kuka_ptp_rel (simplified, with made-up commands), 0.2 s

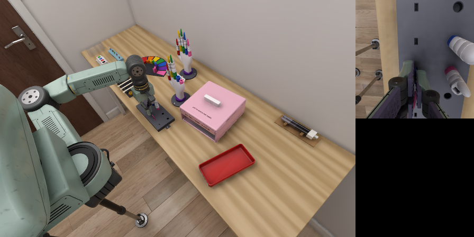R joints -101 102 85 120 76 93 71, 524 265 832, -9 0 -100, 100 0 -9, 1. Torso joints 585. Base. Camera 360 -337 1495, 28 55 -79, 78 -61 -15

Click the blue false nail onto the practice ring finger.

PTP_REL {A1 -0.21, A2 1.04, A3 -1.42, A4 -0.73, A5 -1.75, A6 0.74, A7 -1.87}
GRIP(0.1)
